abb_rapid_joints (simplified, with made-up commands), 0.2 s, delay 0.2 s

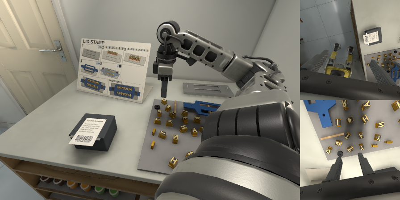R joints -36 81 55 111 -91 111 -13, 307 -475 1002, 0 0 -100, -45 89 0, 42. L joints 150 -12 -130 44 -16 107 -135, 401 -44 1276, 0 0 -100, 0 -100 0, 110. Torso joints 388. Base. Head -55 35. Camera 91 -72 1278, 47 -67 -58, -82 -58 0
T_ROB_R: MoveAbsJ [-35.8,80.6,55.4,110.5,-90.6,110.5,-13.1], v10, fine, tool0;
T_ROB_R: g_MoveTo 42.4;
T_ROB_L: MoveAbsJ [149.9,-12.5,-130.1,44.0,-15.9,106.6,-135.4], v10, fine, tool0;
T_ROB_L: g_MoveTo 110.0;
Set_torso [388.2];
Set_base [0.0,0.0,0.0];
Set_head [-54.6,35.2];

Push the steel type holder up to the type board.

T_ROB_R: MoveAbsJ [-35.9,81.1,55.1,110.4,-90.4,110.2,-12.8], v20, fine, tool0;
T_ROB_L: MoveAbsJ [150.1,-12.3,-130.1,44.3,-15.9,106.4,-135.3], v20, fine, tool0;
Set_base [0.0,0.0,-1.2];
